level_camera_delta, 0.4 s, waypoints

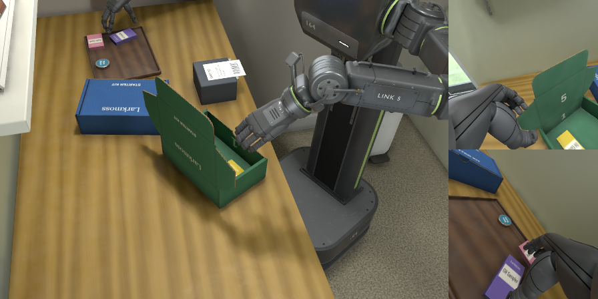R -332 896 1374, -1 100 -1, -80 -2 -60, 81, tips 12 -10 103, 18 89 104, 3 89 105, -11 90 102, -24 88 86. L 66 693 681, -23 91 36, 84 0 55, 36, tips 12 -15 104, 18 -64 105, 4 -64 105, -10 -64 102, -23 -66 92. Base. Camera 958, 1 74 67, 100 -1 0

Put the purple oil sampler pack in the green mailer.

R499545503t500500500i500500500m500500500r500499500l500500500 L500500500500500500501t500500500i500500500m500500500r500500500l500500500 B500500500
